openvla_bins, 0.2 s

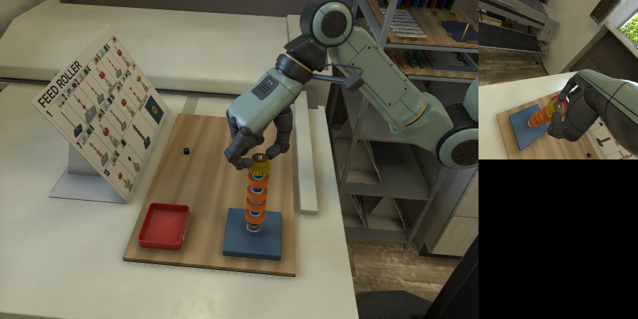R 33 5 695, -3 77 64, -87 30 -40, 17, tips 22 31 128, 24 80 131, 8 54 75, -14 52 68. Base. Camera 663, 3 -77 -64

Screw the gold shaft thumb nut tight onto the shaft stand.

128 128 127 130 80 89 36 128 127 128 128 126 127 128 128 139 129 126 136 128 128 128
